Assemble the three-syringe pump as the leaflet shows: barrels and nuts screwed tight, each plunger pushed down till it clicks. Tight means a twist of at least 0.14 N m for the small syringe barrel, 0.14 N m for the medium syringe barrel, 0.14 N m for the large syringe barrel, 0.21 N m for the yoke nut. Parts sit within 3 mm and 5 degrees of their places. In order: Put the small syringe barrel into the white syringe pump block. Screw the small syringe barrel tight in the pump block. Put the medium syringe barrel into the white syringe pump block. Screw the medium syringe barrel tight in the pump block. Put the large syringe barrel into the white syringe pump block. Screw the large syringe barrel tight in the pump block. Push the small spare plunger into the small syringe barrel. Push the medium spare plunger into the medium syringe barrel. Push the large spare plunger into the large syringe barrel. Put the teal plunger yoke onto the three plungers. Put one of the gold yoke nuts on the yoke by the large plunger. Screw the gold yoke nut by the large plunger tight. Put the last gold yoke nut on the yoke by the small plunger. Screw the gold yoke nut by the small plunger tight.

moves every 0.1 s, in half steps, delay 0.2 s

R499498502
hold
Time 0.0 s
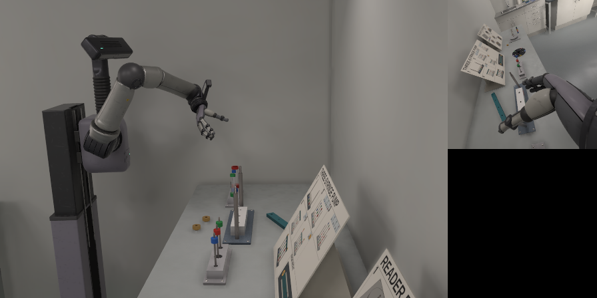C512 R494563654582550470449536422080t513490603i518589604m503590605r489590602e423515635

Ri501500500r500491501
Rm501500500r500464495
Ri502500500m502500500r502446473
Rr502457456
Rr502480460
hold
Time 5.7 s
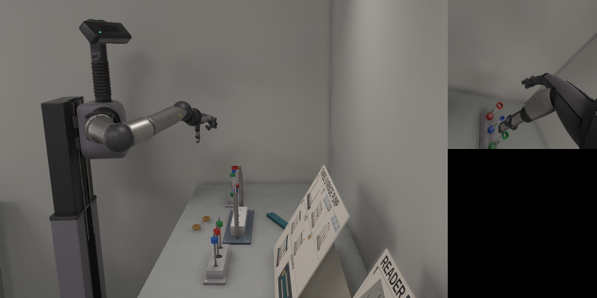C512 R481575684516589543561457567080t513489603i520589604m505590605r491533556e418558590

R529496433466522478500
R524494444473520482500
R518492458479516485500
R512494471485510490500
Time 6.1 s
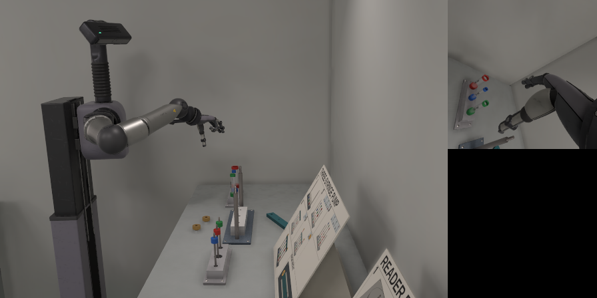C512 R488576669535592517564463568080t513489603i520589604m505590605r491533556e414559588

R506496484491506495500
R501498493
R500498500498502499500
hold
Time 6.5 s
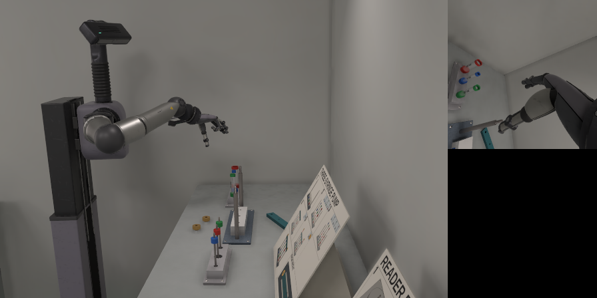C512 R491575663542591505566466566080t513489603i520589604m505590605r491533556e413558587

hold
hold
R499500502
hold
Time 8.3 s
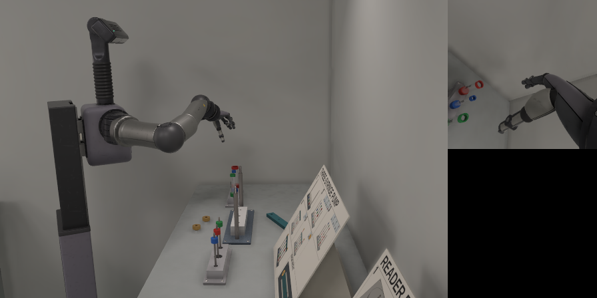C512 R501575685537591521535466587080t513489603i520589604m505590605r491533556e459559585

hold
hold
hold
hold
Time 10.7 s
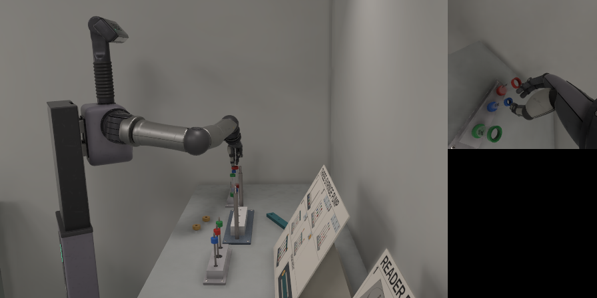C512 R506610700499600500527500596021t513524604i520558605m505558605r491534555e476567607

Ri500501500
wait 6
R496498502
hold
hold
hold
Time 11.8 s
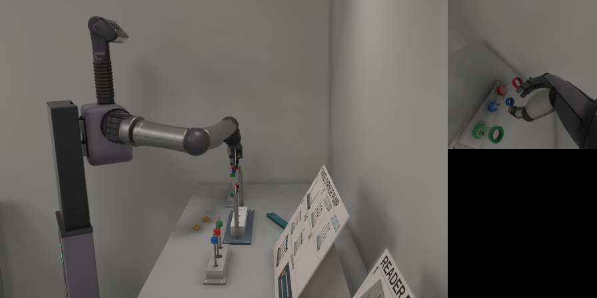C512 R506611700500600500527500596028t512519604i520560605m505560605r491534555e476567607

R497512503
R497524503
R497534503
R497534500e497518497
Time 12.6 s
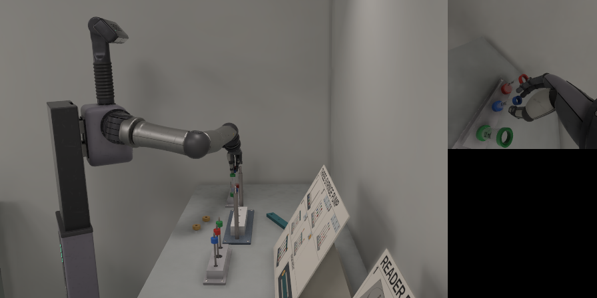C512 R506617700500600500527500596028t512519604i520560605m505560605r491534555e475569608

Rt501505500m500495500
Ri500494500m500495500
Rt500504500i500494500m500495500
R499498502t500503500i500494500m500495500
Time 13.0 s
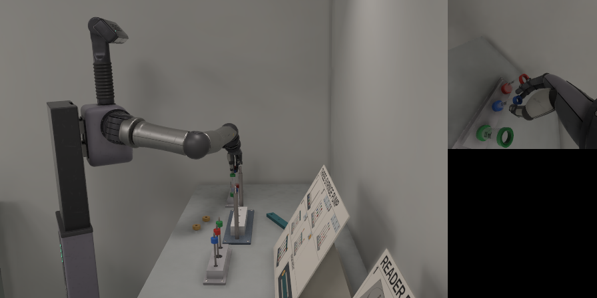C512 R506617700500600500527500596021t513523604i520556605m505556605r491534555e475570608

Rt500503500i500494500m500495500
Rt500504500i500494500m500495500
Rt499500500i500498500m500499500
Rt500505499i499498499m500499499
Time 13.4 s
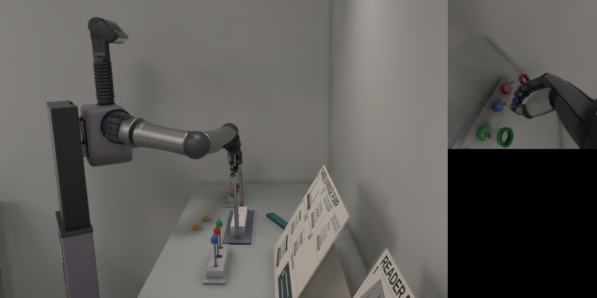C512 R506617700500600500527500596012t513525604i520550606m505551606r491534555e475570608

Rt501510497i499496498m500497498r500500498
Rt502512496i499495497m500495497
Rr500500497
Rt501511497i498494498m500494498
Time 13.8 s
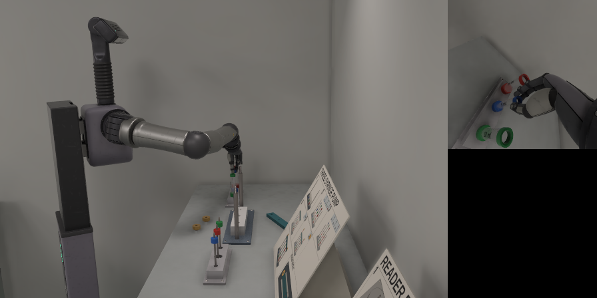C512 R506617700500600500527500596011t513526604i520549606m505550605r491534554e475570608

Rr500500498
Rr500500498
hold
Rr500500498
R497486500
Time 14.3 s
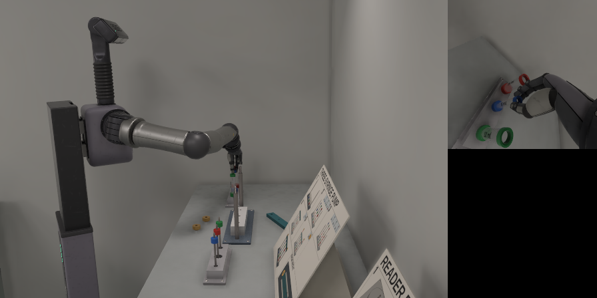C512 R506617700500600500527500596010t513526604i520549605m506550605r491534551e475570608

R493464499r500501498
R478452489500490500500
R450456472501476498500
R435470449500462500500r500501498
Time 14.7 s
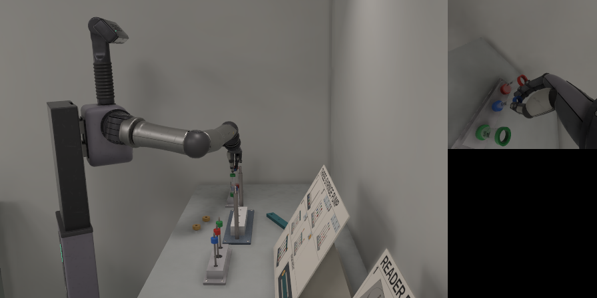C512 R506614699500600500527500596010t513526604i520548605m506550605r491535549e475569607

R438482425500454500500e464494432
R455488405500452500500e457498428
R469494392500450500500
R479496384500450500500
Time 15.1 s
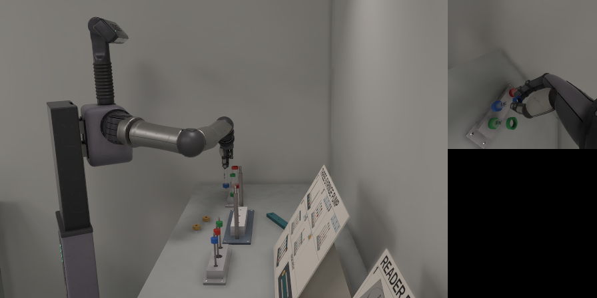C512 R497609691500600500506500600010t513526604i520549605m506550605r491536547e472566600

R484496381500450500500
R486496379499450502500
R487494380499450502500
R493494383500450500500
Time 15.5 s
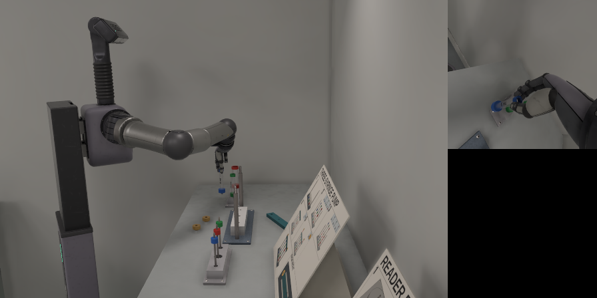C512 R493609671501600500478500598010t513526604i520549605m506550605r491536547e463565588

R502496391500450500500
R521496402500450500500
R545496420499450502500
R571498440499450502500
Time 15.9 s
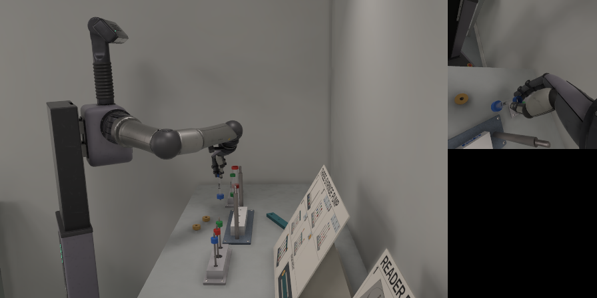C512 R492608652501600500452500588010t513526604i520548605m506550605r491536547e456562580

R589500455498452499500e560518559
R584506470498460499500e557522563
R560516483498472499500
R533520492499484502500
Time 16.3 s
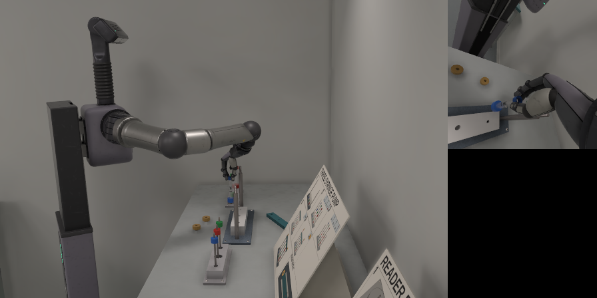C512 R504608641500600501429500571010t513526604i520548605m506550605r491536547e460563584

R513516498
hold
R500502500498500499500
hold
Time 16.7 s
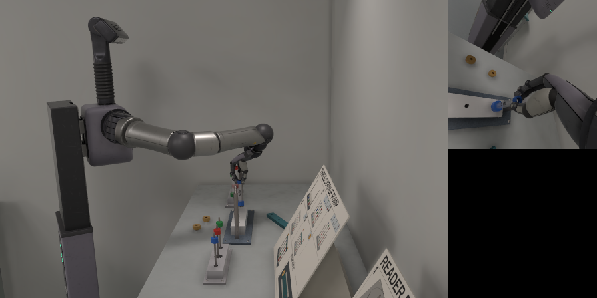C512 R510611640499600500423499564010t513526604i520548605m506550605r491536547e466566591

R499498502
hold
hold
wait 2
R497500503
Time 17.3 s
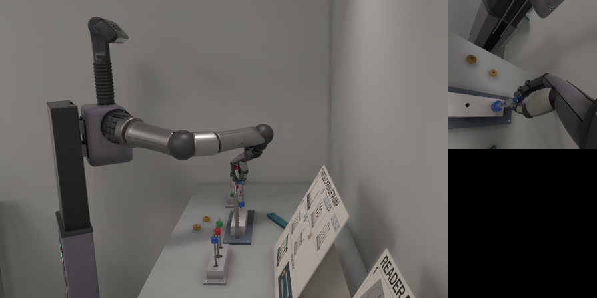C512 R510611640500600500423500564010t513526604i520548605m506550605r491536547e466566591

R497504503
R496508505
R497512503i500495498m499494497
R497514503
R497514500
R497510500
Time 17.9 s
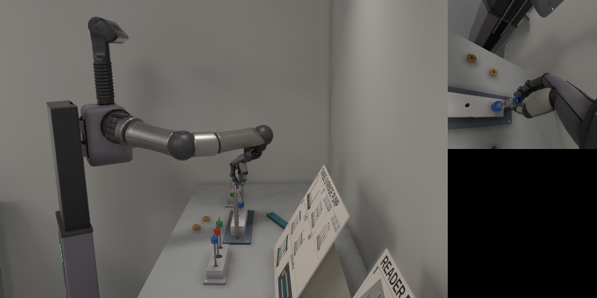C512 R510612640500600500423500564010t513527604i520548605m505550605r491536547e466566591

R499498502
hold
hold
hold
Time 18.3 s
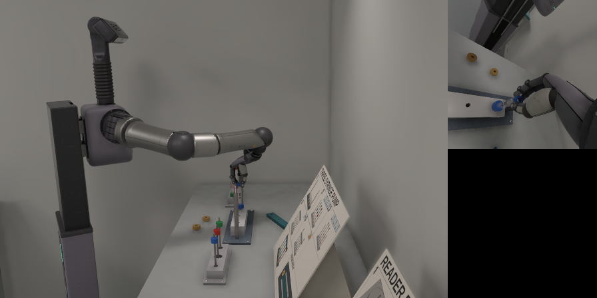C512 R510614640500600500423500564009t513527604i521548605m505549605r491536547e466567591

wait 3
R497492500
R497486500
hold
hold
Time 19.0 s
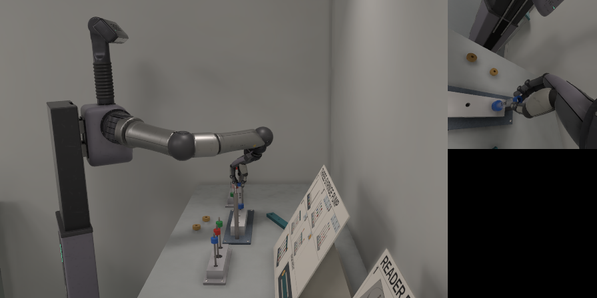C512 R510613640500600500423500564009t513527604i521548605m505549605r491536547e466567591

hold
hold
Rt500512496i498496499m500495498
hold
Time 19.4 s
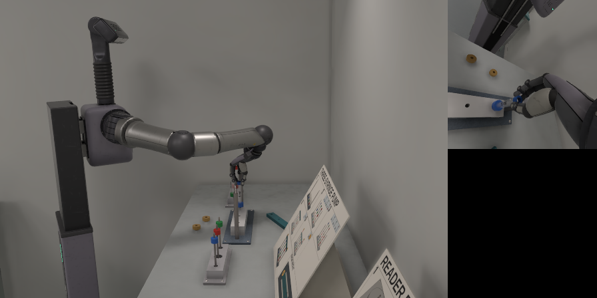C512 R510612640500600500423500564009t513527604i521548605m505549605r491536547e466566591

hold
hold
hold
R499498502
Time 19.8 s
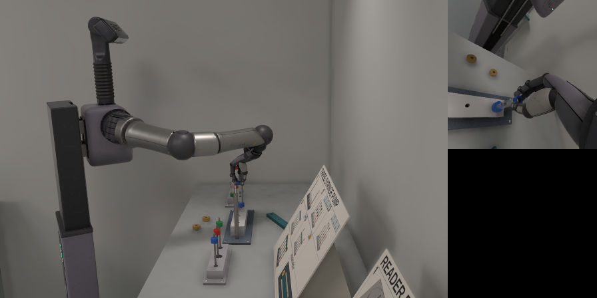C512 R510612640500600500423500564009t513527604i520549606m505550605r491536547e466566591

R500498500
R501502498
R500506500
R500510500
R499512502
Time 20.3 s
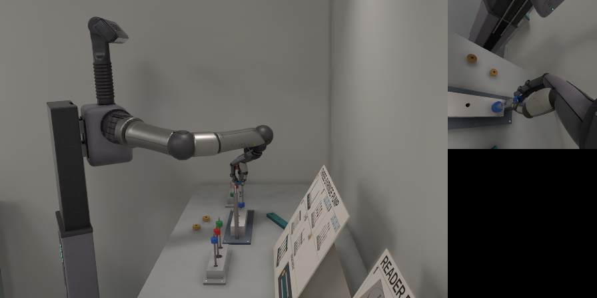C512 R510612639500600500423500564009t513527604i520549606m505550605r491536547e466566591

R499512502
hold
R499498502
Rt500510497i499494498
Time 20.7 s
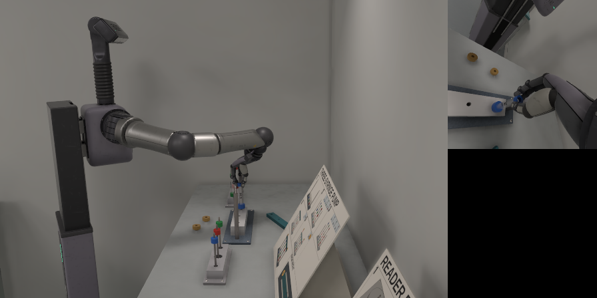C512 R510614640500600500423500564009t513528604i520549606m505550605r491536547e466566591

hold
hold
hold
hold
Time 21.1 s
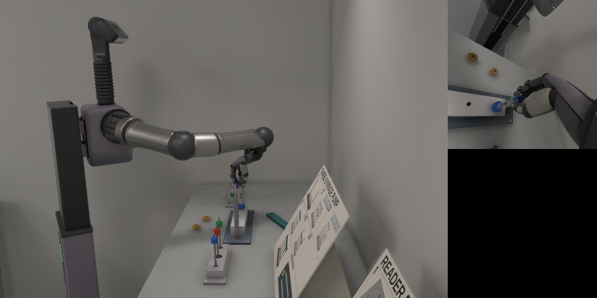C512 R510613640500600500423500564009t513527604i520549605m505550605r491536547e466566592

R499492502
R499488502
R499486502
hold
hold
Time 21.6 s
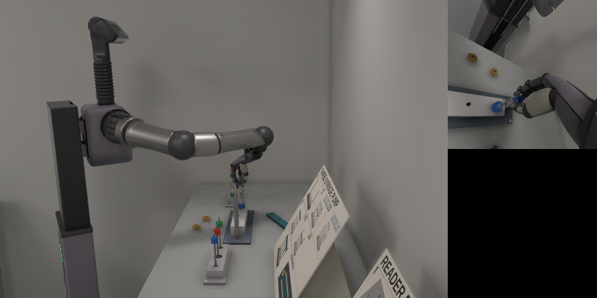C512 R510612640500600500423500564009t513527604i520549605m505550605r491536547e466566591

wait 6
R496500502
R492500501
R490502502
R493506502
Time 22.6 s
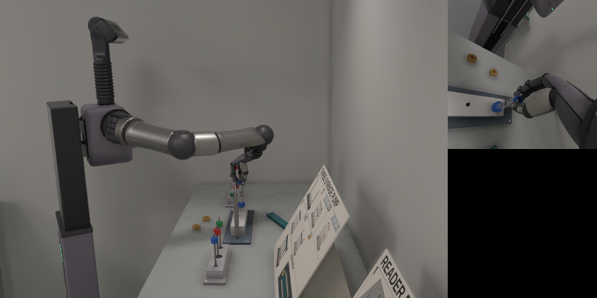C512 R510612640500600500423500564009t513527604i520549605m505550605r491536547e466566591

R496510502
R497514500
R497512500
hold
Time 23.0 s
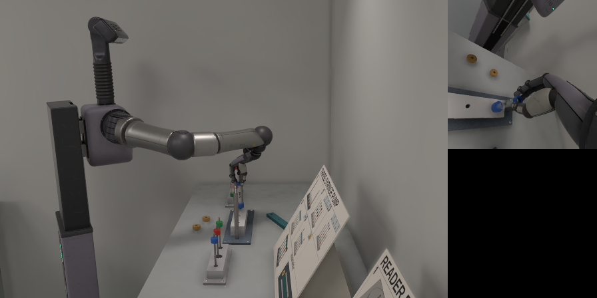C512 R509613640500600500423500564009t513527604i520549605m505550605r491536547e466566591

R497498503i499497499
hold
hold
hold
hold
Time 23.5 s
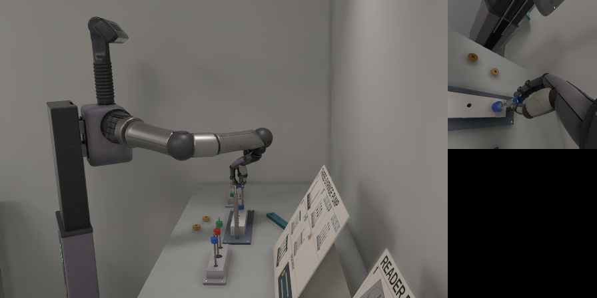C512 R510614639500600500423500564010t512526604i520547605m505549605r491536547e466566591

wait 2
R500498503500504500500t500514496i499496499
R500498503500522500500
R500498503500548500500
R499500502500584500500i499494498m500494498
R499500502500614500500t501513496
R499500502500634500500
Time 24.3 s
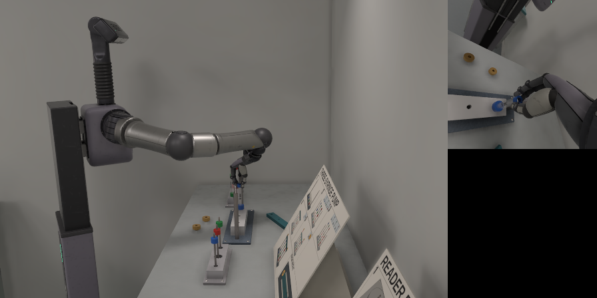C512 R510614639500600500430500572010t512527604i520548606m505550605r491536547e465566589

R499500502501640498500
R500500503501638498500
R500500503501632498500
R502500501503626500500t503512496m500492496
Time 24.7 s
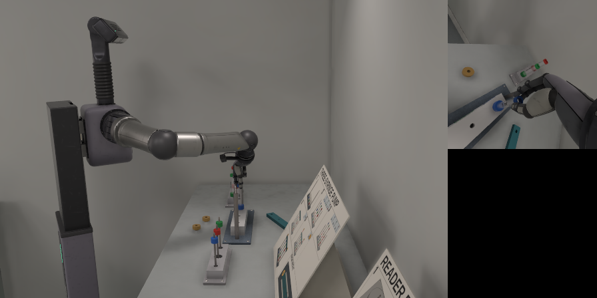C512 R510614639500600499492501600009t511527604i520548605m505550606r491536547e453562578

R500500500503620500500
R500500500501618498500
R499500502500620500500
R500500500500624497500
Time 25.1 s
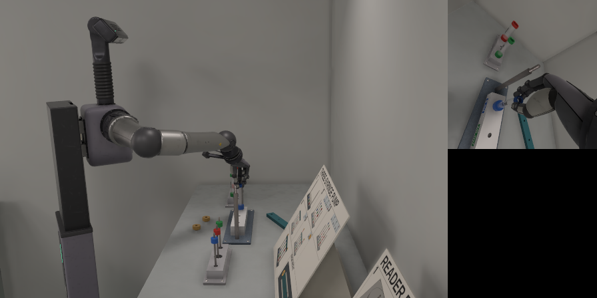C512 R510614640499600499561501579009t511528604i520548605m505551605r491536547e443559572

R500500500500632497500t504511497
R500500500498638496500
R500500500497644497500e585536560
R498500499497644497500t502508497i498494498m500492497
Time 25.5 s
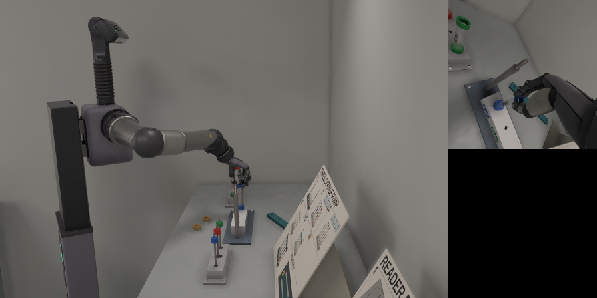C512 R510614640498600500597501522009t511528604i521548606m505552605r491536547e445560573

R498500499498626499500t500503499i499498499m500497499
R497498500497600500500t499500500i500501500m500501500
R496498499497564500500t499499500i500502500m500503500
Rt500498500i500503500m500504500
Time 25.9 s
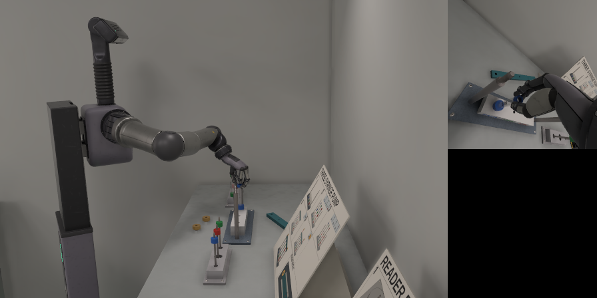C512 R510614640500600501585501447010t512527604i520549606m505551605r491536547e458565583

R497498500497514500500t500497500i500503500m500504500
R497498500m500502500
Rt500499500
hold
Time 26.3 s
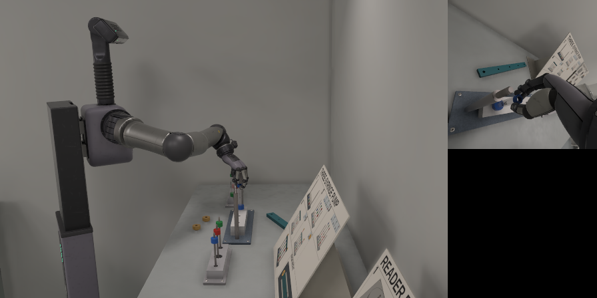C512 R510614640500600501567500425016t511525604i521553606m505555605r491536547e463567588

R499498502500490500500
R499498502500468500500
R499500502500436500500t501500500i500503500r500499502
R500498500500402500500i499502499r500498505
